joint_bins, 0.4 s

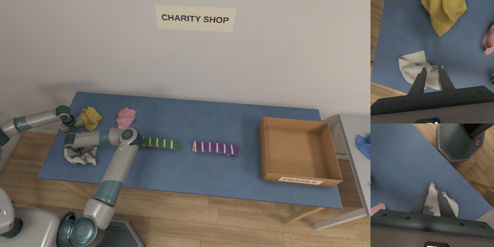R joints 92 16 -101 112 84 -77 64, 511 18 933, 6 4 -100, -55 84 0, 36. L joints 87 26 -94 87 92 -85 -86, 646 111 932, -7 -3 -100, 55 -84 -1, 37. Torso joints 732. Base. Camera -2 -655 2245, 53 7 -85, 10 -100 -2

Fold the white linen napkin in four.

123 131 126 135 119 127 165 71 124 111 128 113 127 126 99 74 128 128 128 128
